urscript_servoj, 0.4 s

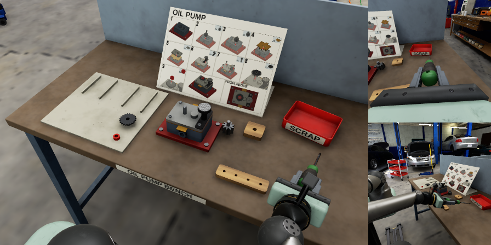R joints 119 87 78 139 15 -30 74, 442 -295 144, 93 -15 -34, -14 -99 4, 32. Torso joints 586. Camera -47 -217 741, 64 31 -70, 43 -90 -1
servoj([2.0690, 1.5132, 1.3583, 2.4228, 0.2542, -0.5232, 1.2851])
rq_move(180)
set_torso([0.586])

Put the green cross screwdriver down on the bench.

servoj([2.2262, 1.9733, 1.1175, 2.2929, -0.4732, -0.3884, 1.4725])
rq_move(255)
set_torso([0.588])
